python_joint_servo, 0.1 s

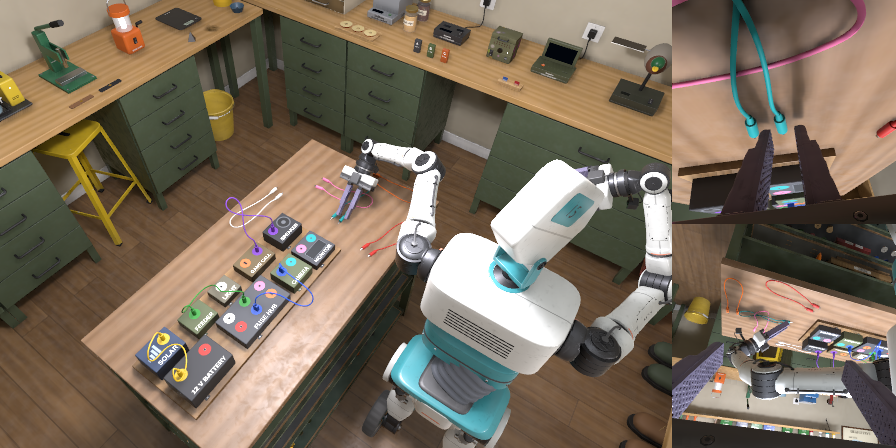R joints 85 20 -33 95 111 -96 -17, 382 21 381, -15 78 -61, -98 -19 0, 128. L joints 98 18 122 63 23 85 -59, 252 602 30, -71 -3 -70, 3 -100 0, 24. Torso joints 359. Base. Camera -679 -2 1325, 52 36 -77, 58 -82 1
right.servo_j([1.484, 0.345, -0.579, 1.650, 1.942, -1.684, -0.289])
right.gripper.move(0.128)
left.servo_j([1.715, 0.313, 2.123, 1.099, 0.399, 1.478, -1.030])
left.gripper.move(0.024)
torso.move(0.359)
base.move(0.000, 0.000, 0.000)

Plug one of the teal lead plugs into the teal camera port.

left.servo_j([1.695, 0.321, 2.138, 1.090, 0.412, 1.463, -1.023])
